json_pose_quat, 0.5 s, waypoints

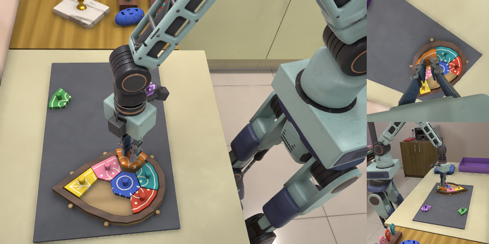R 498 -50 83, 0 0 -100, -55 84 0, 14. Base. Camera 622 389 827, -30 -52 -80, -93 35 12
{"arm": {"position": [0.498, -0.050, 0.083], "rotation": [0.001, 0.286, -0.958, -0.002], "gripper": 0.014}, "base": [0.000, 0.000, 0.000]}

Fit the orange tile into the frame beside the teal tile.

{"arm": {"position": [0.498, -0.049, 0.074], "rotation": [-0.001, 0.298, -0.955, -0.002], "gripper": 0.000}}
